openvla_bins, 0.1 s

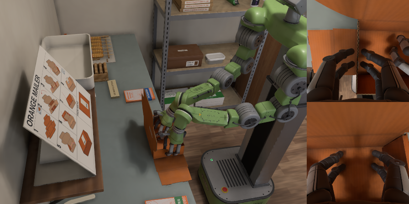R 8 165 1461, -54 69 47, -21 -66 72, 69, tips 19 -43 147, 18 42 147, -18 43 146, -18 -41 145. L 79 243 1336, -24 76 61, -23 -65 72, 15, tips 19 15 146, 18 -16 146, -18 -15 146, -18 14 146. Base. Camera 1889, 3 -75 -66

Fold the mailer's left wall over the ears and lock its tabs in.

128 128 128 128 128 128 141 128 128 128 128 128 128 128 128 128 128 127 128 131 124 119 141 124 134 51 128 129 128 128 128 128 128 128 128 128 128 128 128 128 128
